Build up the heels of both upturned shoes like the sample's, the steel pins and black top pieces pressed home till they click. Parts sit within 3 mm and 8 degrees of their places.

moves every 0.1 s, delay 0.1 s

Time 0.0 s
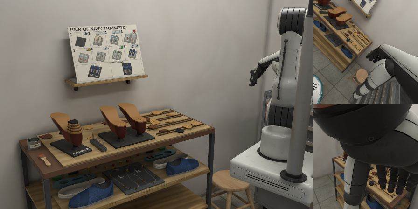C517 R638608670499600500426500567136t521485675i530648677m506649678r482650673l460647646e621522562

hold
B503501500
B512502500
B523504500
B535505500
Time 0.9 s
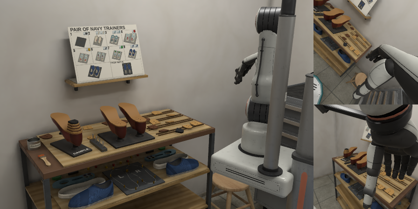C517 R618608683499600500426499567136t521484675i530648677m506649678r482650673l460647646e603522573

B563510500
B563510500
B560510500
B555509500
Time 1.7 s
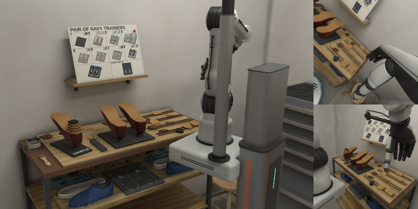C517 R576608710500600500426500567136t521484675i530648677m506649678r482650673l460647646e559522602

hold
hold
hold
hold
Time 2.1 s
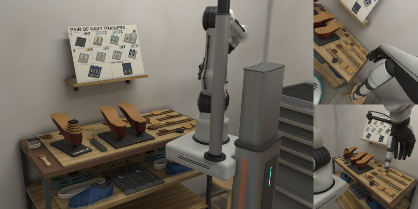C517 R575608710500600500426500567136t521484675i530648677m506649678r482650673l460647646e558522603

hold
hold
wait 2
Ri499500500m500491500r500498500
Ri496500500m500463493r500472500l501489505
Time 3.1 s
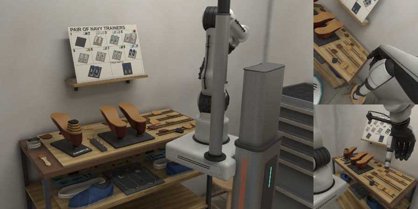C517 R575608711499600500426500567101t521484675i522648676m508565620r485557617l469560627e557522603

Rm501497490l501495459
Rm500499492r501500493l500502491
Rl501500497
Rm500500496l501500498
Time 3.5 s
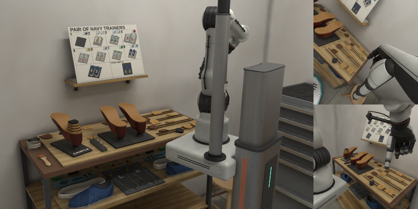C517 R575608711499600500426500567100t521484675i522648676m509562607r486557594l470554588e557522603

hold
hold
Rl500501499
Rl500501499
Rl500501499
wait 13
R494502499499501499500t500502501i500493502
R486506497498503499500t500507501i500486502
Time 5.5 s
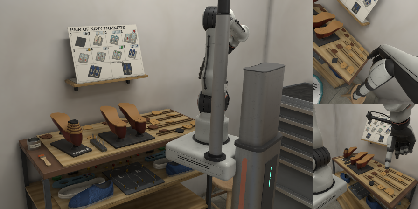C517 R575608711499600500426500567100t521484675i522648676m509562606r486557594l470556585e557522603

R475510495498506498500t500512502i500482502
R466514494497508497500t500514501i500487500
R461516493496509496500i500489500
R460516493495510496500i500489500
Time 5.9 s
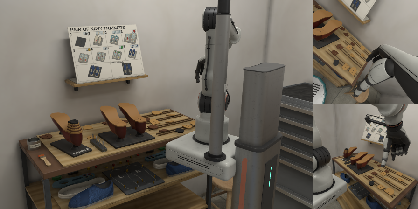C517 R563613708503600494433507574076t522499679i522629678m509562606r486557594l470556585e556523595

R461516493496510497500t500503498i500487500
R462516493497509498500t500508499i500488498
R464515493497509498500t500511500i500488490
R465514493497509499500t500512500i501488482
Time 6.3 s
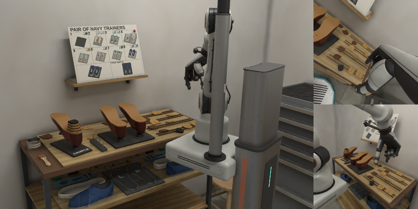C517 R548620705507599487444515581064t522504677i522615678m509562606r486557594l470556585e558523591

R466514491497509499500t500512500i502489481
R467513490497508499500t500511496i502490488
R468512489498508499500t500510492i502490496
R469511489499508499500t500511484i501490499
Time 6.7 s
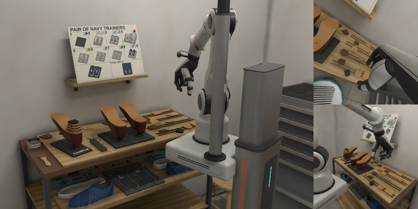C517 R534626701508598480455521587041t522519676i524599657m509562606r486557594l470556585e562523591

R470511487500508500500t501510481i501488500
R471510486500509500500t502511486i500495500
R472508485500509500500t502510493i501495500
R473507483501508501500t501509499i500498500
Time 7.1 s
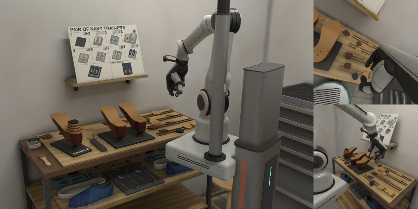C517 R519631694507597478469523592019t523534655i525587657m509562606r486557594l470556585e566523591

R474507482502508501500
R475507482502508501500t500506500
R475506482502509502500t500503500i500499500
R475506481501509502500t500503500
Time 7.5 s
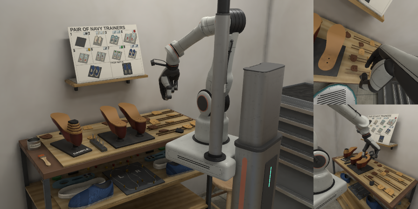C517 R507635687504598480481520596010t524543655i525586657m509562606r486557594l470556585e571524591

R474507481501508502500t500504500
R473507481502509502500t500500499
R473507480502510501500t501504498i501495498m500500498r500500499l500500498
R471508478502510501500t500502500i500499500m499500500r499500500l500500499
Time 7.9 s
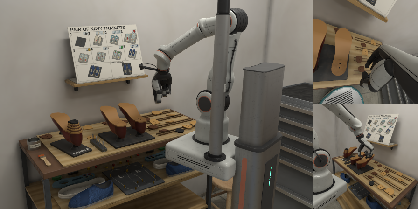C517 R495638678500599484494516598007t524546655i525585657m509562606r486557594l470556585e572523597

R467509476502510501500t500503499i500497498m500500499
R464509474502511501500t500501501i499502501m500500501r500500501l500500501
R461510472502512501500
R458511470502513501500
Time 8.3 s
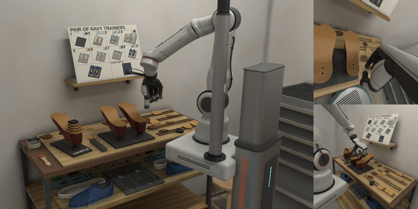C517 R480642667497599489510512599003t524548654i525584656m509562605r486557594l469556584e563522606

R457511469502514500500l501500500
R457510469502514500500
R457510468502514500500
R457510469502514499500
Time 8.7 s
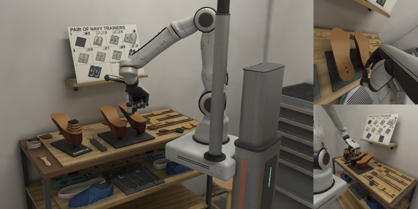C517 R461646654496600495531506595004t524548655i525585657m509562605r486557594l470556585e540524610

R457511469502514499500
R457513470501514498500
R459516471500513498500
R462520474500513499500
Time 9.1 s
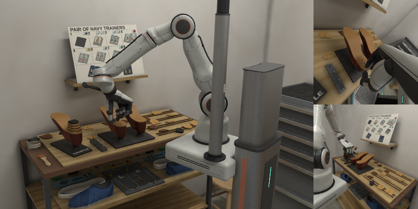C517 R445650642499600501549500587004t524548655i525585657m509562605r486557594l470556585e521531608

R470526479499512500500
R479530485498510501500i501500500m499500500
R488526492498507501500
R495517498498503501500
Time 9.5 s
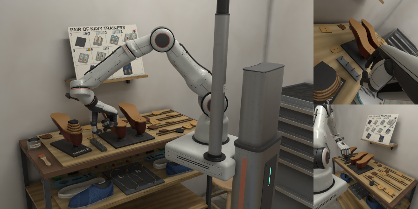C517 R431662632501600502564498577004t524548655i525585657m509562605r486557594l470556585e501544605

R499508500i499500500m501500500
R501501501
R501498501499500501500
hold
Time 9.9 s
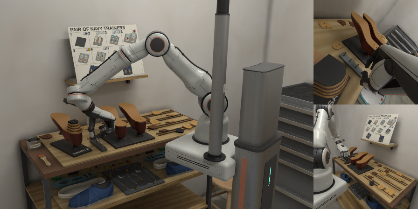C517 R429666631500600501566499575004t524548655i525585657m509562605r486557594l470556585e498547606

hold
hold
R502499500
R503498500
hold
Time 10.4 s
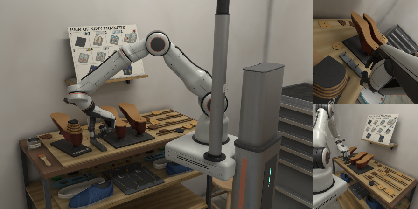C517 R429666631500600500566500575004t524548655i525585657m509562605r486557594l470556585e498546606

hold
hold
R504497501
R507495502
R509496501
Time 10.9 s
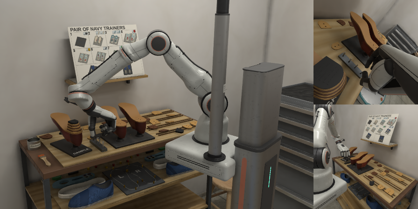C517 R431665632500600500566500575004t524548655i525585657m509562605r486557594l470556585e500545606

R509500499500499500500
R506504499
R503506500
hold
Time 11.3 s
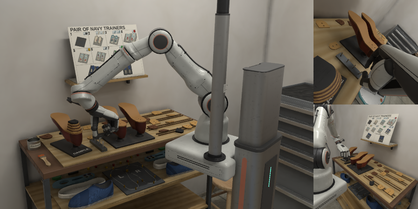C517 R433667631500600500566500576004t524548655i525585657m509562605r486557594l470556585e500544606

hold
R501499500
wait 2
R501501500
R501504500
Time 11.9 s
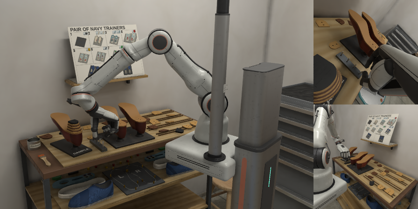C517 R433667631500600500566500575004t524548655i525585657m509562605r486557594l470556585e500545606

R500508499
R500510499t500503500i500497500
R500508500t500505500i501495500
R501505500t500505500i501494500
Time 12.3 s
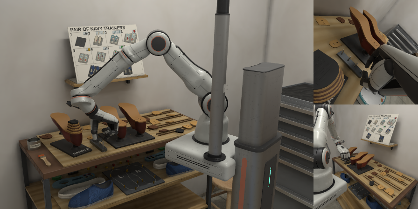C517 R432671631500600500566500575003t524549655i525584657m509562605r486557594l470556585e498546605

Rt500504500i501494500
Rt500503500i501494500
Rt500503500i501495500
Rt500504500
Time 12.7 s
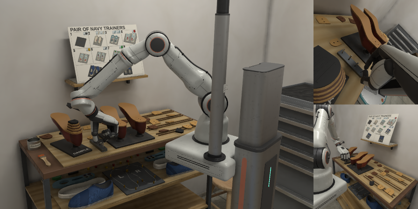C517 R432672631500600500566500575000t524554655i527577658m509561605r486557594l470556585e498547605

Rt500501498i500498498
Rt500503498i500496497m500500498r500501497l500500498
R501500500t500504498i500494497m500500496r500500496l500500497
Rm500500496r500500496l500500496
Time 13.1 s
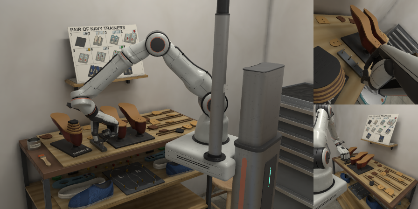C517 R432672631500600500566500575000t524555654i527575656m509562604r486557592l470556584e498547605

Rt501505498i501495498m500500496r500501496l501501497
R501499500t501506497m500500496l501501497
R501498500i501494497m500500496r500501497l500501497
R501496501t501507497m500500496r499501497l500501497
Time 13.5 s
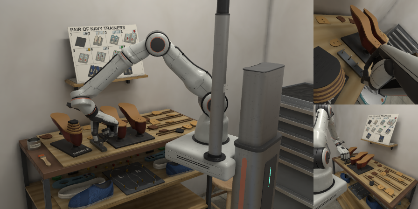C517 R432672631500600500566500575000t524555655i527575657m510562599r486558588l470557579e498547605

R501494501
R501491500t501508496i501493496m499501497r499501497l500501498
R502489500t502509496i502492496m499501497r500501497l500501498
R502483501
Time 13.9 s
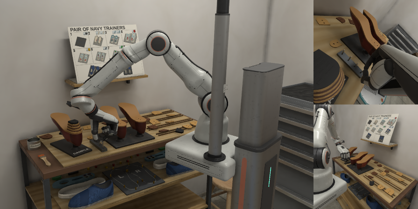C517 R432670631500600500566500575000t524555655i526574657m509562595r486559585l469558577e499546606

R503476505t502510495i502491495m500501497r500501497l501500498
R507466514t501511494i501490494r500501498l501500498
R512460522
R516459529t502512494i502489494m500500498r500502498l500501498
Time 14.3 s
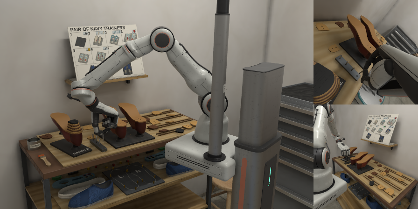C517 R434657635500600500565500576000t524555655i526575657m509564591r486560581l469558574e507539608

R519462533
R523467536
R526473537
R525485532
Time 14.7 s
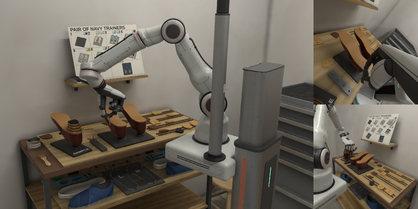C517 R441643648499600499565501576000t524555655i527574658m509564590r486561580l469559572e516533611

R521497525
R513506515
R506510505
R502508501
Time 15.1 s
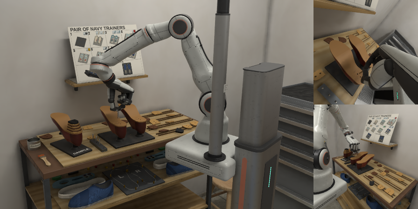C517 R450641659500600499565501576000t524555655i527575658m509564590r486561580l469559572e523530614

hold
hold
hold
R501502500
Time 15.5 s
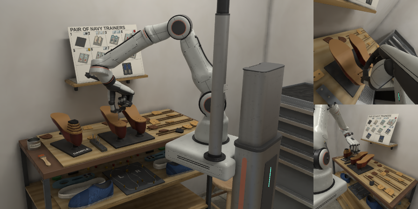C517 R450642659500600500566500576000t524555655i527575658m509564590r486561580l469559572e522530614

R501505499
R501505499
R501504500
R501503501
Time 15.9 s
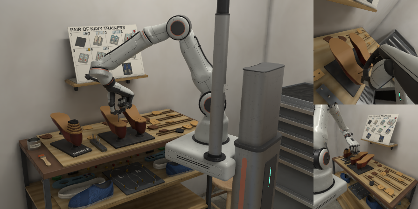C517 R450645659500600500566500575000t524555655i527575658m509564590r486561580l469559572e521531614

R502502501
R503502500
R503502500
R502501500
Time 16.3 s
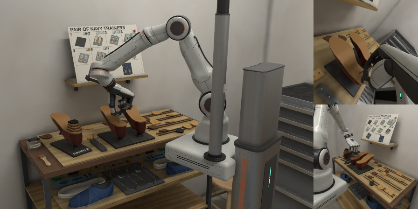C517 R450646659500600500566500576000t524555655i527575658m509564590r486561580l469559572e521531614

R501501500
R501502500
R501502500
hold
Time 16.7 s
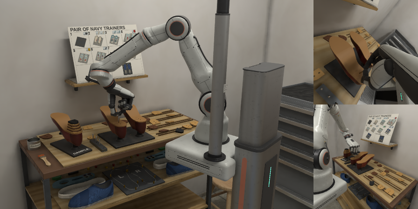C517 R450647659500600500566500575000t524555655i527575658m509564590r486561580l469559572e520531614

R501502499
hold
hold
R502503500t503514492i502487492
